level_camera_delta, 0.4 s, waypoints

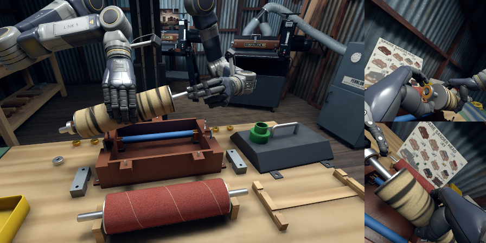R -140 226 463, -3 100 -1, 24 0 -97, 65, tips 14 8 124, 22 87 125, 4 88 125, -12 89 122, -28 86 109. L 24 185 497, -96 21 -20, -11 37 92, 45, tips 15 -17 124, 23 -76 126, 6 -77 125, -10 -40 66, -22 -39 59. Base. Camera 397, 0 48 88, 100 0 0

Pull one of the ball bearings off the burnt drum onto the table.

R500496500500500500485t503554483i499472496m500483497r500492500l501497500 L499500501500500500489t500492501i500510500m500508500r500500500l500500500 B500500500
